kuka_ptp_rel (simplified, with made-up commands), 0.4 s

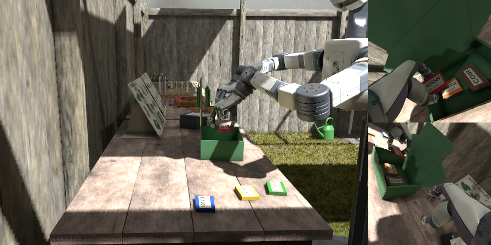R joints 80 78 -91 118 72 -30 13, 526 -262 148, 21 14 -97, 80 55 26, 47, tips 15 16 124, 24 78 125, 6 78 125, -10 40 66, -21 39 59. L joints 69 28 -74 104 39 -85 66, 578 51 126, 0 0 -100, -100 7 0, 47, tips 15 -14 124, 23 -77 125, 7 -77 125, -10 -42 56, -22 -41 51. Torso joints 659. Base. Camera 788 1378 428, -4 -98 -21, -100 4 0

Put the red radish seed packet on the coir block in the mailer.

R: PTP_REL {A1 -0.06, A2 -0.07, A3 -0.03, A4 -0.04, A5 -0.14, A6 0.04, A7 0.10}
R: GRIP(46.6)
L: PTP_REL {A1 0.67, A2 -13.65, A3 -2.70, A4 -8.28, A5 -2.99, A6 -2.06, A7 3.06}
L: GRIP(32.8)
